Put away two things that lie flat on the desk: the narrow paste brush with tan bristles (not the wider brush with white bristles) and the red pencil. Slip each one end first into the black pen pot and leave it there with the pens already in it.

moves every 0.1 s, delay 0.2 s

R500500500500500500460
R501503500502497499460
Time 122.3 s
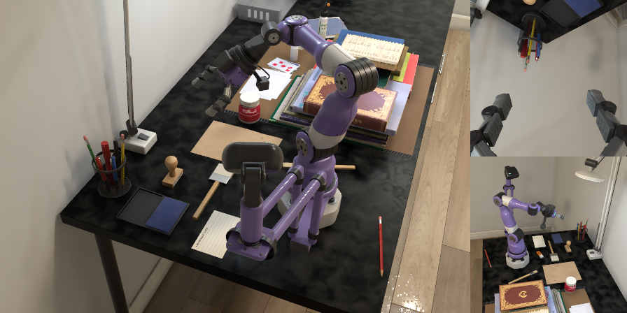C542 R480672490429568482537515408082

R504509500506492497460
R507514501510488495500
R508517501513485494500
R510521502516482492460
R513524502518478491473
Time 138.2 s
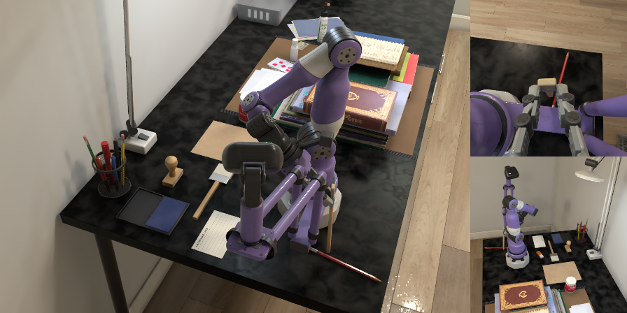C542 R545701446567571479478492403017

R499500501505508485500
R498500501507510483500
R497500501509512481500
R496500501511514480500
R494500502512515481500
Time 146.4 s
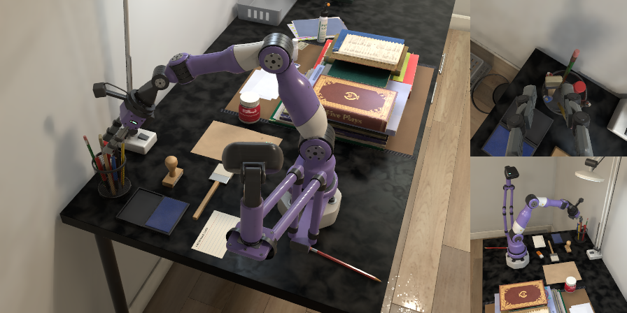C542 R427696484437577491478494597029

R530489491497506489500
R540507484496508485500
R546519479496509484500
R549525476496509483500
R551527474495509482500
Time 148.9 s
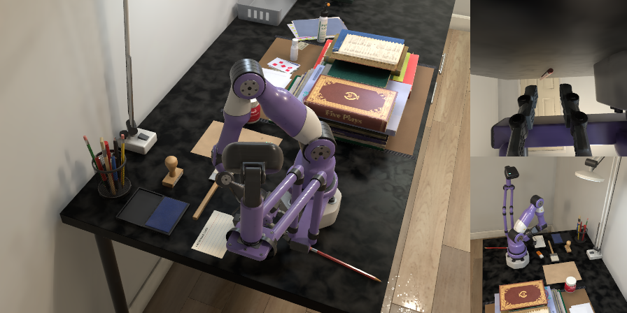C542 R534733445579553469537500593026

R512509494
R514509495
R514508496
R511507497
R508505498
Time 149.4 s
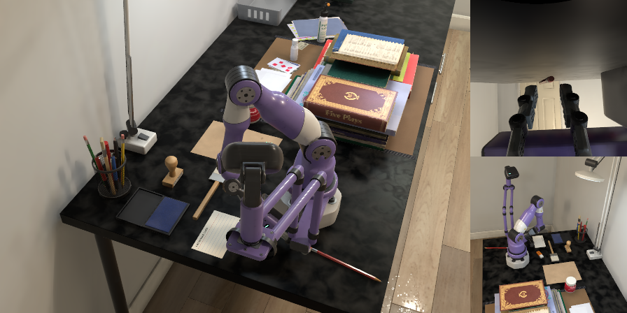C542 R539736443579552469537500593026

R504502499
hold
R500500500
hold
R500500500500500500474
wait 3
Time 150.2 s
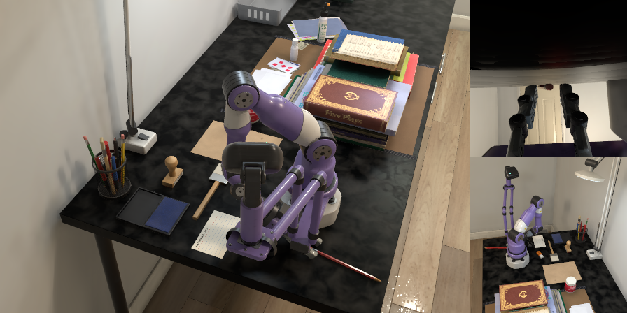C542 R542738443579553469537500593026

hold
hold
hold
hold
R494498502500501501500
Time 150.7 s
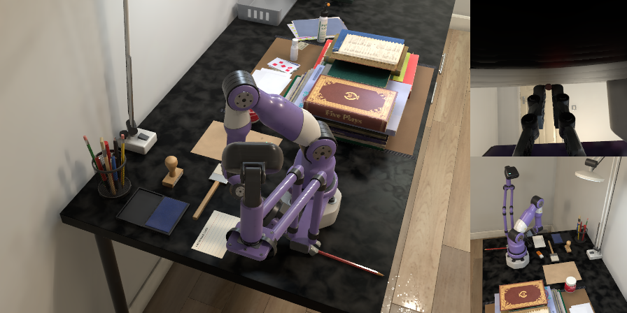C542 R542738443579553469537500593007

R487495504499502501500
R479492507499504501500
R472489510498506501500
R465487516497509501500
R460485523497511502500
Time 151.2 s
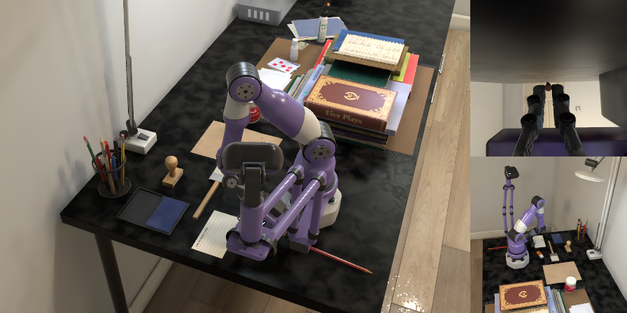C542 R534735445576554464541502591008

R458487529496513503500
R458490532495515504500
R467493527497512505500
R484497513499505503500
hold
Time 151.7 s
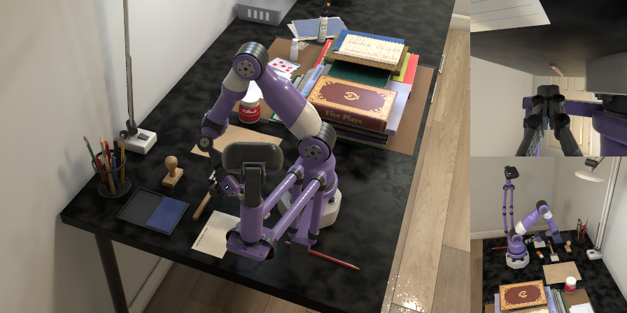C542 R512728460562554443562512578000

hold
R505501491503497501524
R512501481506495502500
R519503476509492503500
R524505476511491505500
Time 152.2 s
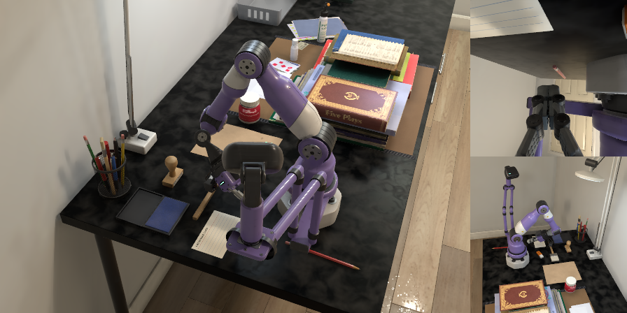C542 R512728458561557445561511579000

R527508481510490506500
R528510486509490506500
R524512491507492506500
R518514494504495504500
R512514496502498502500
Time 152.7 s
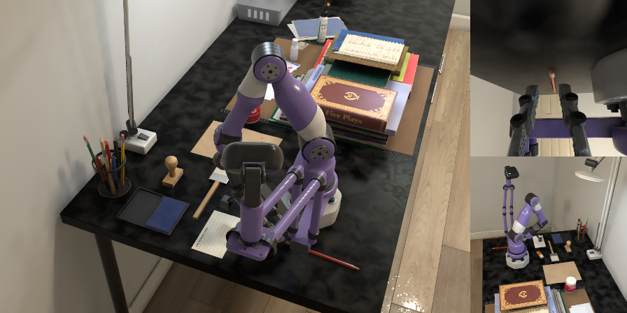C542 R526732448562572468545501589024

R508511498
R504506500
hold
hold
R500500500500500500476
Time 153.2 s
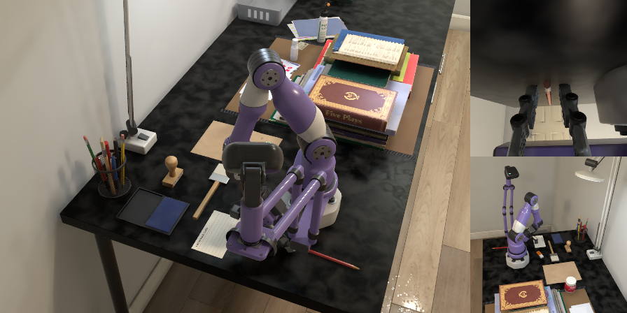C542 R531738446561574472542500591024

hold
hold
hold
hold
hold
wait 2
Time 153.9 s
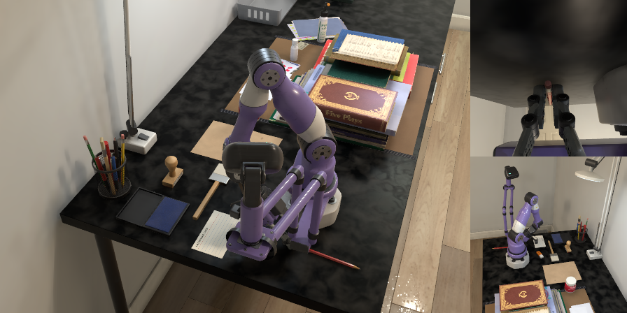C542 R531738447561574472542500591007

R494497502500500501500
R487493505501500503500
R479489509502500504500
R473486512502500505500
R466482515502499506500
R461479517503499508500
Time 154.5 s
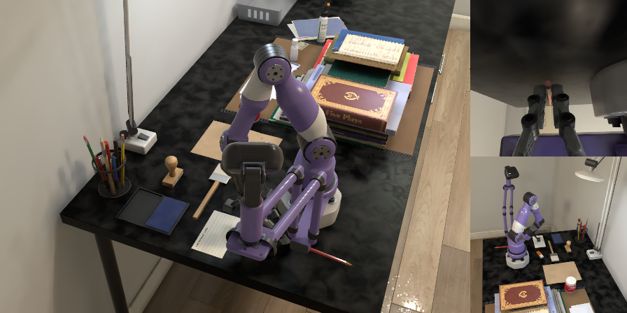C542 R527735448559576472542500591007

R459477519504499509500
R458476519504499509500
R458475519504499510500
R459474519504499511500
R460473519504499512500
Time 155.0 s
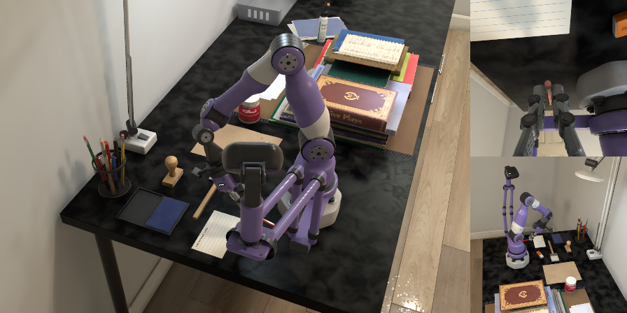C542 R504723458546586478541502591007

R461471519504498512500
R463468518503498514500
R465466517503498516500
R466465515503498517500
R467465514504497518500
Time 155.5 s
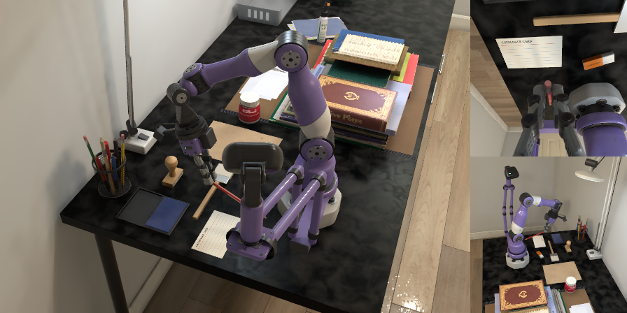C542 R482706469526595484538505592007

R468466513504497518500
R468465513504498518500
R468464513504498518500
R469464513504497518500
R469465514505497519500
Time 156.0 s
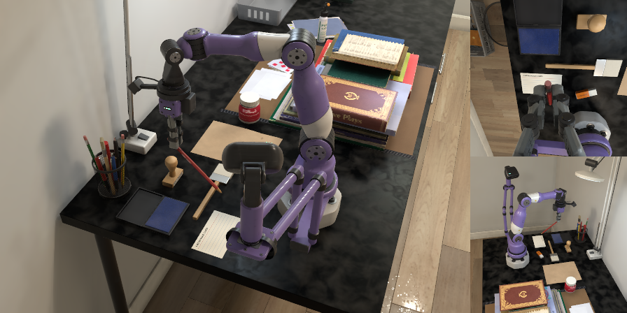C542 R464687477494599491531510594007

R468465514505498519500
R468464514505498518500
R468463514506497518500
R467463513506497518500
R464465513506497518500
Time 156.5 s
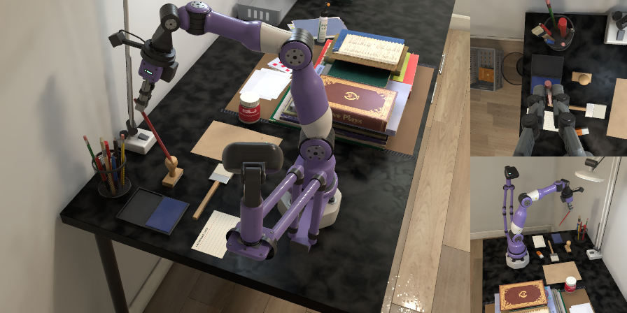C542 R447668484462592498523511597007

R459475516507497516500
R456487518507497514500
R459504517506497511500
R466517514505497507500
R475522509503498504500
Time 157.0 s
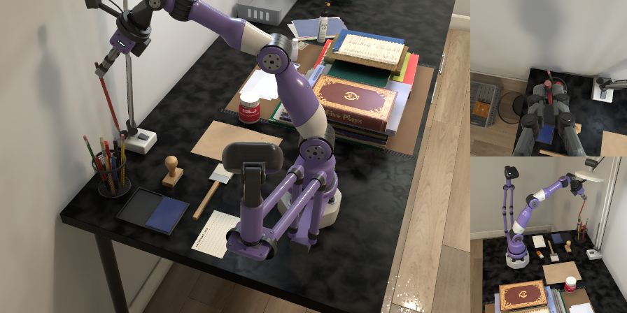C542 R427653492437577505515505599007

R484521505501498503500
R492513502
R498505500
hold
hold
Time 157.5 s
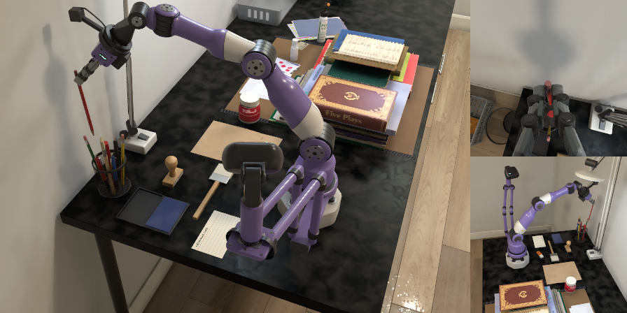C542 R415662497431572506510502599007

R500512500
R501525500500501500500
R502532499
R502534498
R502535498500500499500
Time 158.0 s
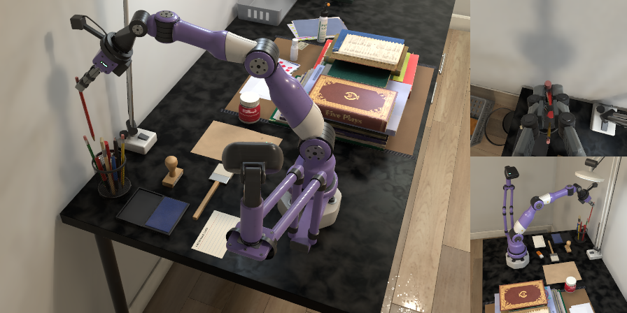C542 R415668497431572506511502599007

R503534499
R503534499
R503534498
R502530498
R502525499
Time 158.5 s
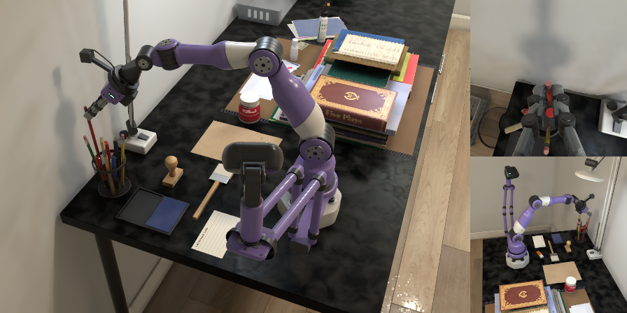C542 R416687496431572506511502599007

R502520499
R501514500
R500507500
hold
hold
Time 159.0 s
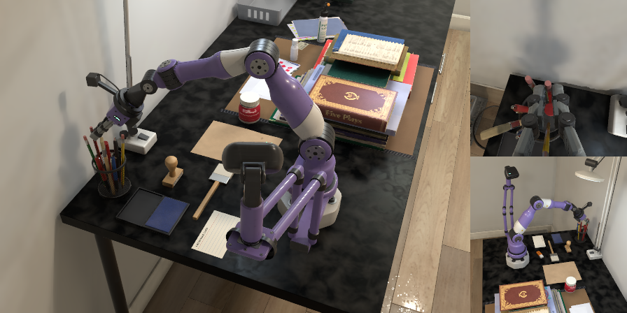C542 R417700495431572506511502599007

hold
R500500500500500500510
hold
hold
hold
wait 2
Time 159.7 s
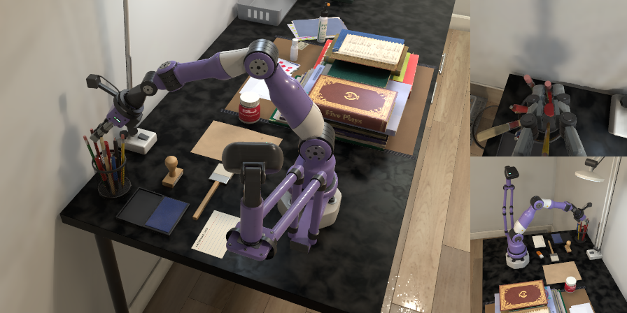C542 R417701495431572506511502599014

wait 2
R506490500
R513479499
R520472498
R525469498
R528470497
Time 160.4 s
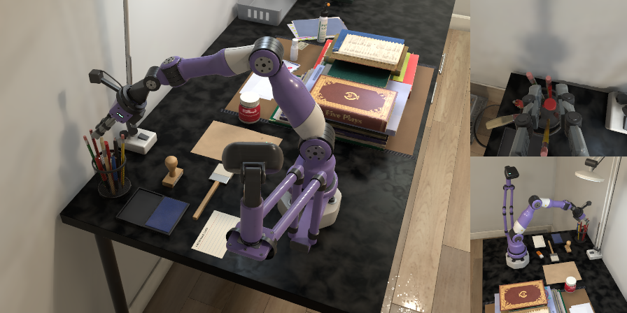C542 R420696495431572506511502599017

R528474497
R525480498
R520486498
R511493499
hold
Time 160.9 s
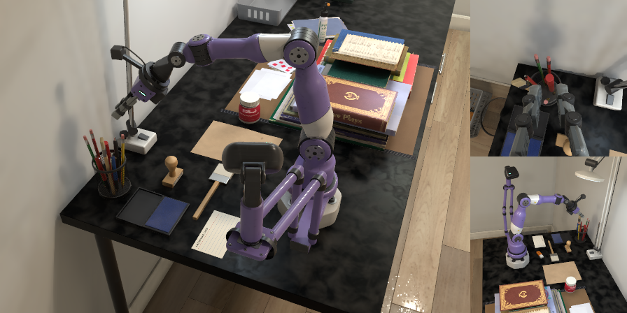C542 R435681494431572506511502599017

hold
hold
hold
hold
hold
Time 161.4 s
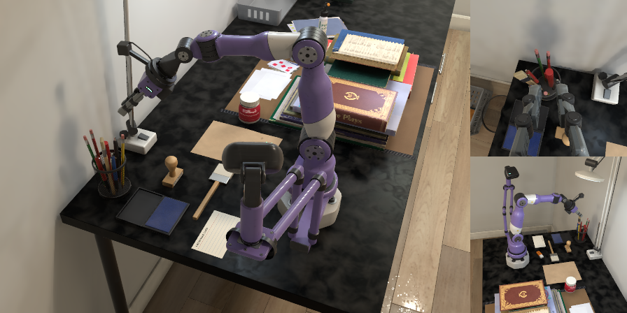C542 R437679494431572506511502599017

hold
hold
hold
hold
hold
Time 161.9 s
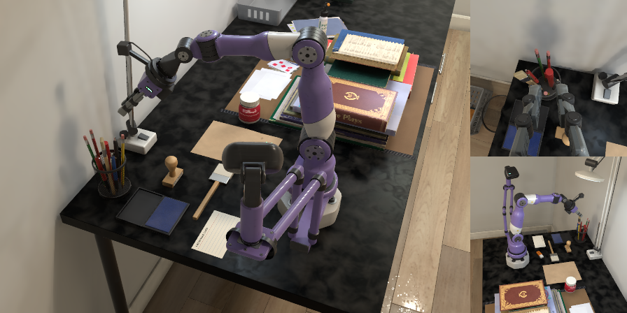C542 R437679494431572506511502599017

done
